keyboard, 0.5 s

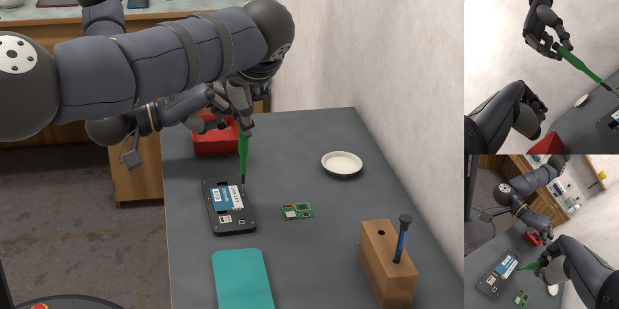R 15 467 779, 13 99 6, -30 -2 95, 3, tips 16 34 124, 16 59 125, 6 45 63, -10 43 56, -22 42 50. L 9 527 901, 83 49 25, -51 86 2, 0, tips 21 -44 80, 18 -48 125, 6 -43 74, -10 -40 67, -22 -39 60. Base. Camera 1489, 0 56 83, 100 1 0

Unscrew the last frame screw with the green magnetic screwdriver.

R> a1 e49 x3
